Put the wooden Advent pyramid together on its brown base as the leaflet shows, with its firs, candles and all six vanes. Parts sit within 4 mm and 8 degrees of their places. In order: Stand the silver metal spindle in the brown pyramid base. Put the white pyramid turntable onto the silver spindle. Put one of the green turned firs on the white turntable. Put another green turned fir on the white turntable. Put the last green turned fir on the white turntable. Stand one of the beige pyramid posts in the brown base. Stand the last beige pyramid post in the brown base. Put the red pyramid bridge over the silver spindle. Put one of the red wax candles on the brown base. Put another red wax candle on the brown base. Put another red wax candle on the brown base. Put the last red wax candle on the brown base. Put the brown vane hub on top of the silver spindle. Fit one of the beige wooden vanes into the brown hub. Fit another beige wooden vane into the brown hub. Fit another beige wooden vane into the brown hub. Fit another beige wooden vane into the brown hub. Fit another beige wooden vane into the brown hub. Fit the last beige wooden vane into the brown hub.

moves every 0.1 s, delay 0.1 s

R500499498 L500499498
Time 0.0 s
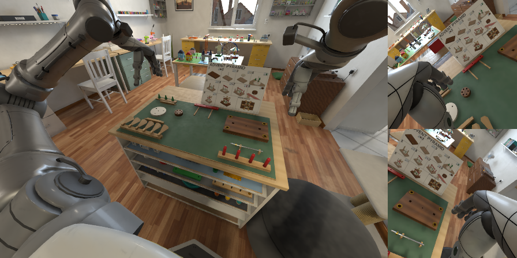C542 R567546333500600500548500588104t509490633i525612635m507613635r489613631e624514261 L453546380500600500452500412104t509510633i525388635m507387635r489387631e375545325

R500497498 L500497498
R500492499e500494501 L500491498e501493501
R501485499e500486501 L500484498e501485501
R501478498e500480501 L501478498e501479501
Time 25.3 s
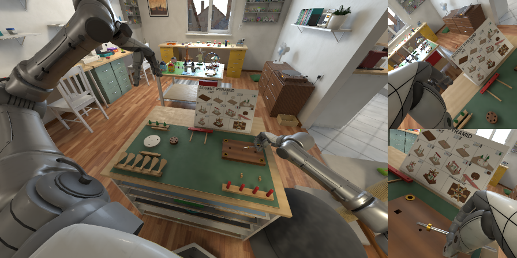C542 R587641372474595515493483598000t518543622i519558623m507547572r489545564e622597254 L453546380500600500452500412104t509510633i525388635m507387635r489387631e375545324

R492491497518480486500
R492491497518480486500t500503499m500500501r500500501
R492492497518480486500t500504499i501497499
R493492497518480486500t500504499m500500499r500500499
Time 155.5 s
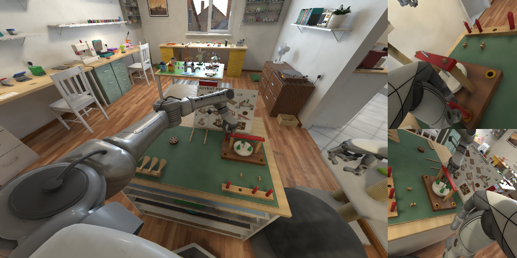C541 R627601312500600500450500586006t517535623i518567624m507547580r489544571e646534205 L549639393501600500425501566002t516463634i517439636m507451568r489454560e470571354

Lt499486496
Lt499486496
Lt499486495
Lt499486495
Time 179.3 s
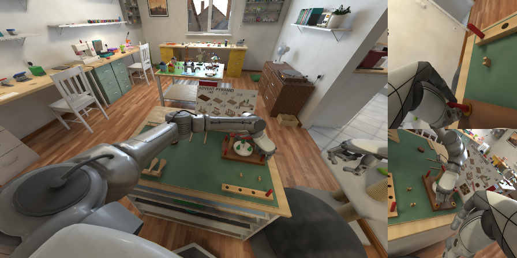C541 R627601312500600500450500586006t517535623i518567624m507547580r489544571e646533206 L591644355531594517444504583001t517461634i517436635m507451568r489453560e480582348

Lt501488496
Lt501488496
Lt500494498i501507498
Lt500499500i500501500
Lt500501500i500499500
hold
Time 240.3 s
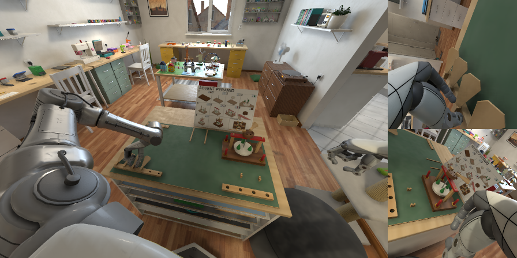C541 R628601312500600500450500586006t517535623i518567624m507547580r489544571e646533206 L415652350487579440598502480010t515468634i517431635m507453580r489457571e388555338

Lt501495500i500504500
Li500505500
Lt501494500i500505500
Lt501493500i500505500
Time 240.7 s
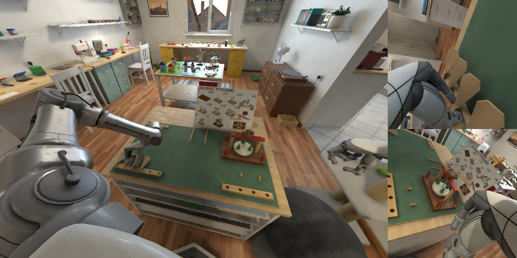C541 R628601313500600500450500586006t517535623i518567624m507547580r489544571e646533206 L415652350487580441598501480007t516467635i517434636m507453580r489457571e388555338

Lt501492499i500505500
Lt501491499i500501500
Lt502490499
hold
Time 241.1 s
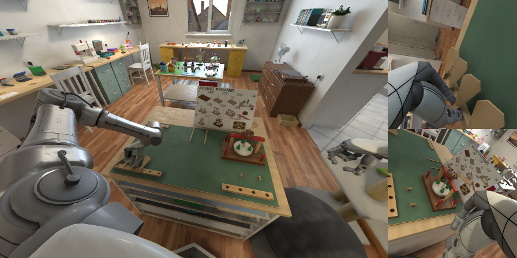C541 R628601313500600500450500586006t517535623i518567624m507547580r489544571e646533206 L415651350487580441598501480003t516464635i517437636m507453580r489456571e388555338

L499496499t501493498i500504499
L498489499t501490496i501510497m500500499r500500499
L499483500t501488495i502515495m500500496r500500497
L500482499t501491497i502511496
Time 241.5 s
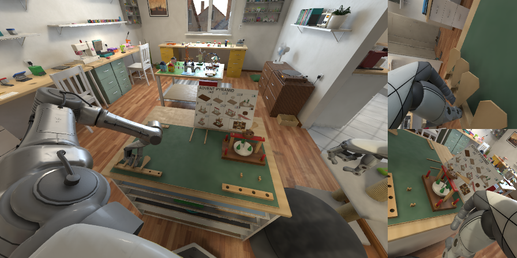C541 R628601312500600500450500586006t517535623i518567624m507547580r489544571e646533206 L415649350487580441598502481000t517461635i517436636m507453580r489456571e388554338

L500487499t501492498i502509497m500500497r500500497
L500493499t501491498m500500497r500500497
Lt501491498m500500497r500500497
Lt501491498m500500497r500500497
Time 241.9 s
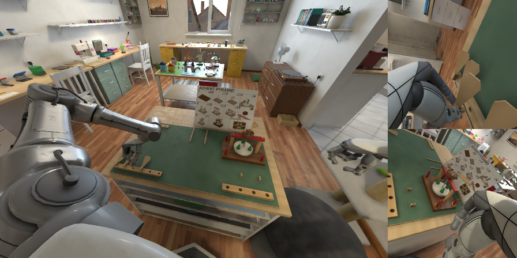C541 R628601312500600500450500586006t517535623i518567624m507547580r489544571e646533206 L415644350487580441598502481000t517461635i518438636m507453576r489456567e386551337

Lt501491497m500500497r500499498
L503496500499500499500
L508490500499502498500
L520484502497506495500t501491498m500499499r500499499
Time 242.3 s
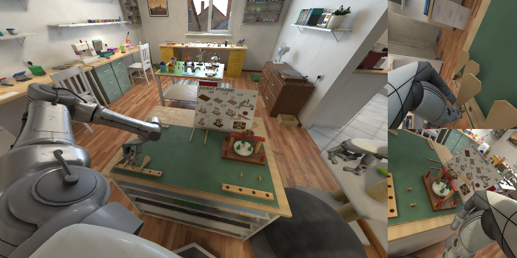C541 R628601312500600500450500586006t517535623i518567624m507547580r489544571e647533206 L415644350487579440598501481000t517461635i518438636m507453572r489456564e387550337

L533479505495510490500
L539479506493515486500
L538481506491519482500t501490497m500500499
L536483506489520480500r500500499
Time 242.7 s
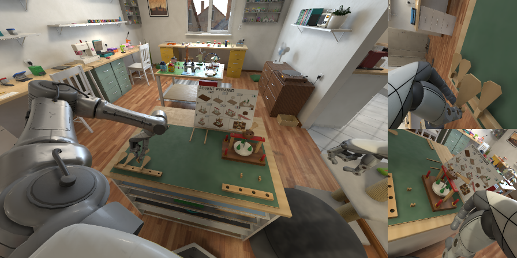C541 R628601312500600500450500586006t517535623i518567624m507547580r489544571e646533206 L428636352489577437593487467000t516461635i518438636m507452571r489455563e389548339

L536484506489521480500i501510497
L536485505491522480500t502489496i501511496m500500499r500499499
L537486505492523481500t502487496i502513496m500500498r500499499e510496507
L537486505493524482500t502486495i502514495r500499498
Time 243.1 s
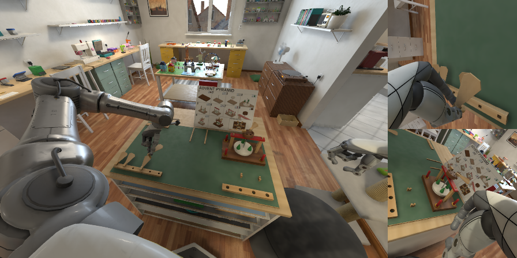C541 R628601312500600500450500586006t517535623i518567624m507547580r489544571e646533206 L443629354488570429571456445000t517461635i517438636m507452570r489454562e392547341

L537486505494524482500t502484495i502515495
L537486505494524482500t502483495i502516494m500500499
L537487504494524482500t502484495
L537487504496525483500t502484494
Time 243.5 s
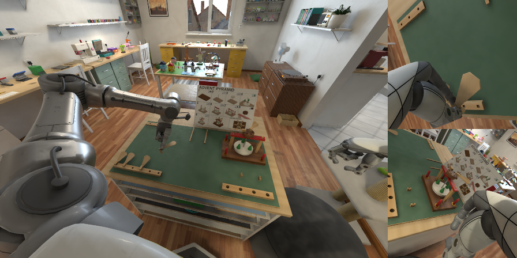C541 R628600312500600500450500586006t517535623i518567624m507547580r489544571e646533206 L459622357479566428533435431000t517461635i517438636m507452568r489453560e397545344

L538487504498526483500t502484494
L538487504499526484500
L537487503499526484500
L537488503499526484500
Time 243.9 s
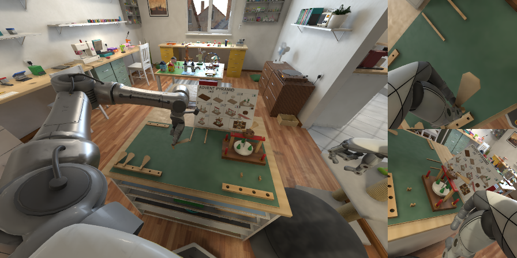C541 R628600312500600500450500586006t517535623i518567624m507547580r489544571e646533206 L475617359468569435489429430000t517460635i517438636m507452568r489453560e403546348

L537488503500526484500
L537488503502526484500
L537488503504526485500t502484495e517504508
L536488502505527485500e518503508
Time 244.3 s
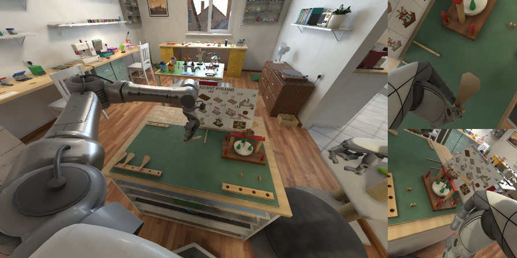C541 R628600312500600500450500586006t517535623i518567624m507547580r489544571e646533205 L491612361462577449447436443000t517460635i517438636m507452568r489453560e410548351

L536488502505527485500
L535490502505526486500
L535490503506526486500
L535490502508526485500
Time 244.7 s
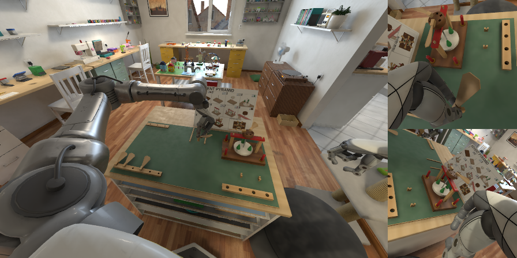C541 R627601312500600500450500586006t517535623i518567624m507547580r489544571e646533206 L507609363463588470417454467000t517461635i517438636m507452568r489453560e417551354

L535490501510525485500
L535491502511525485500
L535492502511525486500
L534493502511524485500t502484495
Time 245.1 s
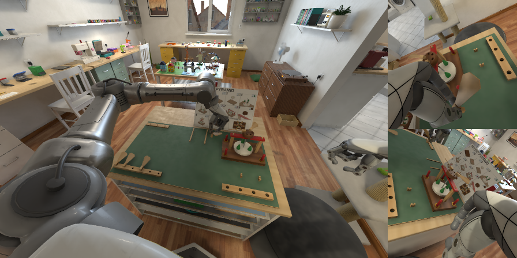C541 R627601312500600500450500586006t517535623i518567624m507547580r489544571e646533206 L523605365476597495403476498000t517461635i517438636m507452568r489453560e424554356

L533494502512524485500t502484495
L532495503513524484500t502484495i503517494e513510502
L532496503513523483500t502484495
L532497503514522483500t502484495
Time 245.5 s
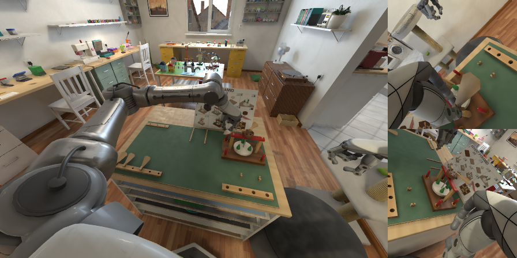C541 R627601312500600500450500586006t517535623i518567624m507547580r489544571e646533206 L539602367499598517405494531000t517461635i517438636m507452568r489453560e430558357

L533499503514521483500t502484495
L537504505512519484500t502483495
L541509506510515487500t502483495
L531513504507510492500t502483495
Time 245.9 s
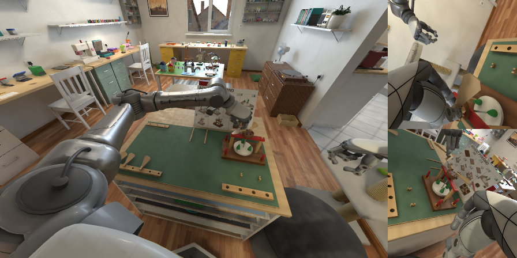C541 R628601312500600500450500586006t517535623i518567624m507547580r489544571e646533206 L556602369530590531420507559000t517461635i517438636m507452568r489453560e436565358

L514514501504504496500t502483495
L502510500501501498500t502484495
L498505499t502487495i502513495
L498501499t501491497i501509497
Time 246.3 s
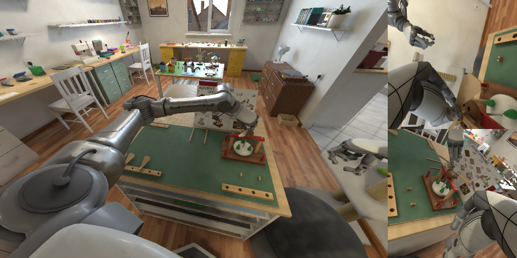C541 R627601312500600500450500586006t517535623i518567624m507547580r489544571e646533205 L565607371540585533426509567000t517461635i517438636m507452568r489453560e442571357

Lt501492497m500500501r500500501
hold
Li501508497m500500502r500501502
hold
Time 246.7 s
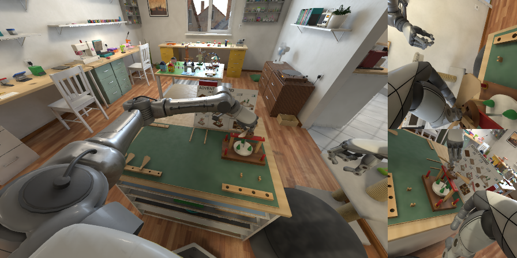C541 R627601312500600500450500586006t517535623i518567624m507547580r489544571e646533205 L565608371540585533426509567001t516462635i517438636m507452569r489454561e442571357

hold
hold
L497499499
hold
hold
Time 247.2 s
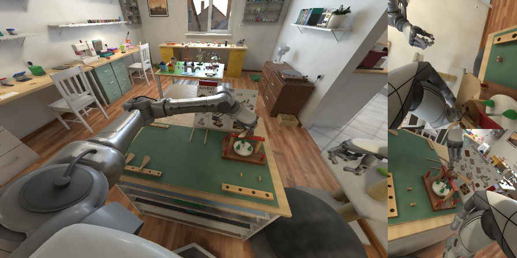C541 R627601312500600500450500586006t517535623i518567624m507547580r489544571e646533205 L565608371540585533426509567001t516462635i517438636m507452570r489454562e442571357

hold
L499501499500500499500
L498503498
L498503497
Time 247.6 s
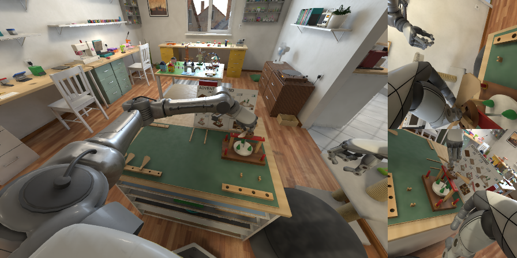C541 R627601312500600500450500586006t517535623i518567624m507547580r489544571e646533205 L565608371541585533426509567001t516462635i517438636m507452570r489454562e441572357

L498502498
L499502499
L499503499
L499502499
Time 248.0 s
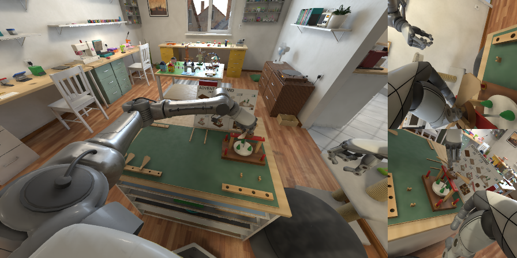C541 R627601312500600500450500586006t517535623i518567624m507547580r489544571e646533205 L564610370541585533426509567001t516462635i517438636m507452570r489454562e441573357

L499501499
hold
hold
hold
L498504499501501499500
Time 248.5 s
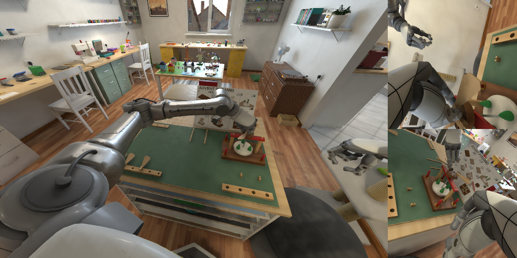C541 R627601312500600500450500586006t517535623i518567624m507547580r489544571e646533205 L565610370541585533426509567001t516462635i517438636m507452570r489454562e441573356

L498509498501502498500
L498507499
hold
L499499499
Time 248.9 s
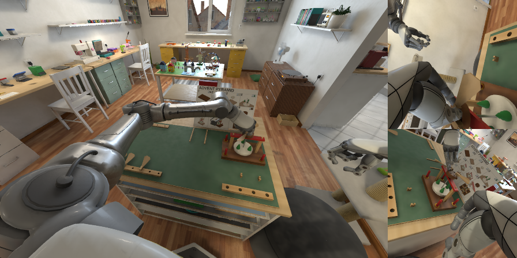C541 R627601312500600500450500586006t517535623i518567624m507547580r489544571e646533205 L564613370543584533428510568001t516462635i517438636m507452570r489454562e440575356

hold
hold
hold
Lt501496499i501505499
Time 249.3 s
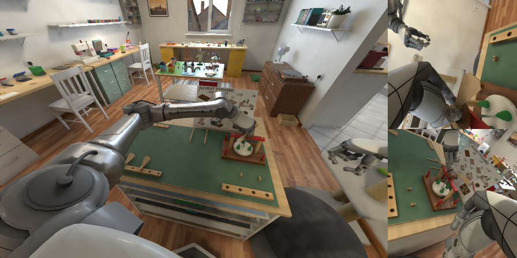C541 R627601312500600500450500586006t517535623i518567624m507547580r489544571e646533206 L564613370543584533428510568001t516462635i517438636m507452570r489454562e440575356

R498498500 Lt500499500i500501500
Lt500501500i500499500
hold
R499499499 Lt500501500i500499500
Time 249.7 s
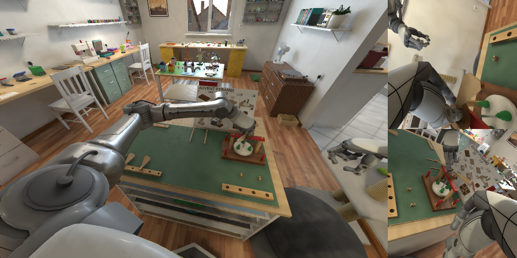C541 R627600312500600500450500586006t517535623i518567624m507547580r489544571e646533206 L564613370543584533428510568003t516463635i517437636m507452570r489454562e440575356

Lt500501500i500499500
Lt499505499i499495499
L498498499i499495499m500500502r500501504
L495493497i499496500m500501507r500501506
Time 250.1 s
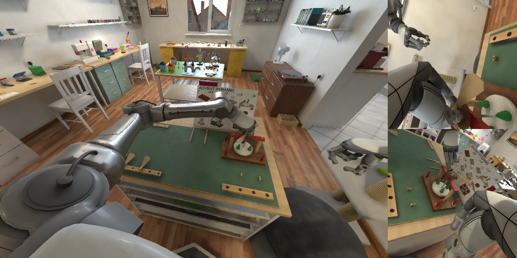C541 R627600312500600500450500586006t517535623i518567624m507547580r489544571e646533206 L564613370543584533428510568007t516466635i517434635m507452570r489454562e440575356

L490487494t500501500r500502507
L478484492497496502500m500499504r500501505
L464483491493492505500m500500502
L456488492489487508500m500501503
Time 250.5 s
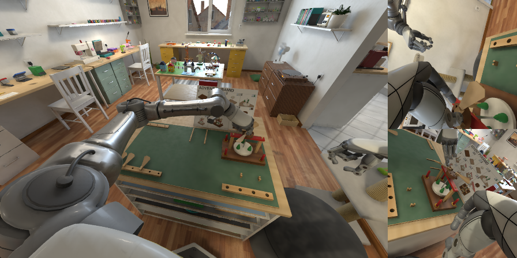C541 R627601312500600500450500586006t517535623i518567624m507547580r489544571e646533205 L558608367540586532425510565010t515468634i516431636m507452577r489457570e436573356

L453494493487483510500r500500501
L456498495485481512500e473483496
L458500497483479513500m499500501
L459502498482477513500
